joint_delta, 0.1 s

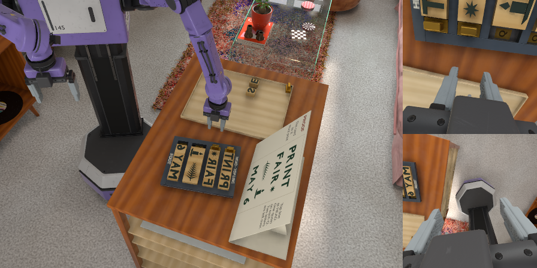R joints 134 10 60 83 107 96 -152, 490 -1 411, 0 0 -100, 0 -100 0, 94. L joints 126 22 -27 108 38 -21 -79, 370 480 84, 1 1 -100, -33 -94 -1, 38. Torso joints 793. Base. Camera 1226 340 1156, -61 6 -79, 8 100 1

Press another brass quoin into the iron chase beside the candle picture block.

R501500500500500500501500 L595597433619417611348500 B500500500
